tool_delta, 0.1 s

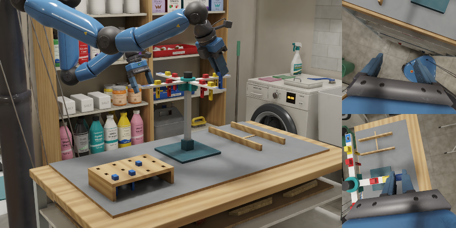R 171 253 1533, 41 87 29, 57 0 -82, 19. L -124 416 2038, 33 92 -21, -71 9 -70, 84. Base. Camera 612, 0 26 97, 100 0 0

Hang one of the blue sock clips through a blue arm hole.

R498499504500500500490 L500500500 B500500500
